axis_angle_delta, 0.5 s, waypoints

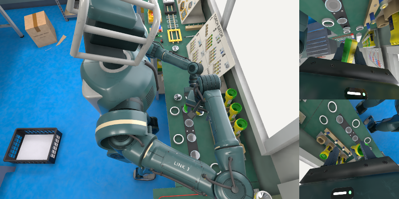R 319 -92 295, 0 -1 -100, -89 45 0, 66. L 349 -5 152, -5 -85 -52, 89 -27 36, 31. Base. Camera 147 -432 1007, -3 52 -86, 100 -5 -7

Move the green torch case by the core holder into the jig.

right position: -1.1 9.4 3.2; rotation: 0.00 -0.01 -1.00 50.7
left position: -4.0 4.2 1.9; rotation: -0.56 0.79 0.24 30.7; gripper: 2.3
base: 0.0 0.0 0.0
